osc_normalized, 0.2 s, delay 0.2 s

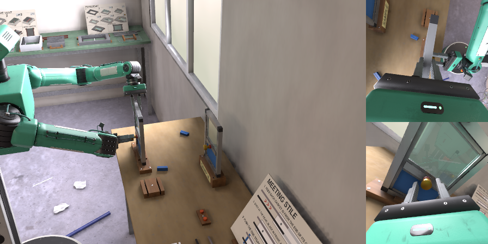R 593 104 143, 100 0 1, -1 -69 72, 46. L 636 124 300, 0 -46 -89, -100 0 0, 19. Base. Camera 388 -1675 1253, 23 84 -50, 96 -27 -1

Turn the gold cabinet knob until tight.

[-0.001, 0.000, 0.003, -0.596, 0.010, -0.005, 0.16, 0.000, 0.000, 0.000, 0.000, 0.000, 0.000, 1.00, 0.000, 0.000, 0.000]
